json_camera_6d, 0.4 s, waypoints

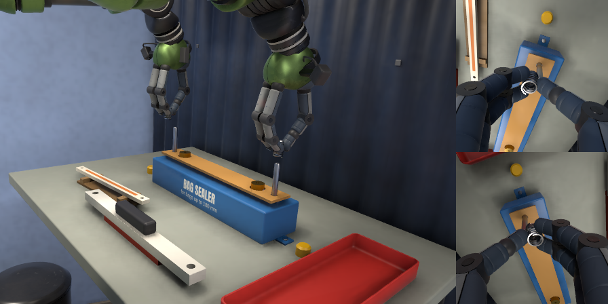R 85 -16 620, -12 96 24, -86 2 -50, 6, tips 0 -12 144, 12 11 147, -12 11 147. L -130 -97 851, -10 97 23, 59 -13 80, 6, tips 0 13 144, 12 -11 146, -12 -10 147. Base. Camera 313, 7 -96 -26
{"right": {"position": [0.085, -0.016, 0.620], "rotation": [0.490, 0.269, -0.829, -0.864, 0.023, -0.503], "gripper": 0.006, "thumb": [0.000, -0.012, 0.144], "index": [0.012, 0.011, 0.147], "middle": [-0.012, 0.011, 0.147]}, "left": {"position": [-0.130, -0.097, 0.851], "rotation": [-0.799, -0.216, 0.562, 0.593, -0.125, 0.795], "gripper": 0.006, "thumb": [0.000, 0.013, 0.144], "index": [0.012, -0.011, 0.146], "middle": [-0.012, -0.010, 0.147]}, "base": [0.000, 0.000, 0.000]}

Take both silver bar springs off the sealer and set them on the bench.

{"right": {"position": [0.062, 0.083, 0.591], "rotation": [0.490, 0.269, -0.830, -0.864, 0.021, -0.503], "gripper": 0.000, "thumb": [0.000, -0.002, 0.140], "index": [0.012, 0.003, 0.143], "middle": [-0.012, 0.003, 0.143]}, "left": {"position": [-0.193, -0.012, 0.865], "rotation": [-0.798, -0.218, 0.562, 0.593, -0.122, 0.796], "gripper": 0.000, "thumb": [0.000, 0.003, 0.141], "index": [0.012, -0.003, 0.143], "middle": [-0.012, -0.002, 0.144]}, "base": [0.000, 0.000, 0.000]}
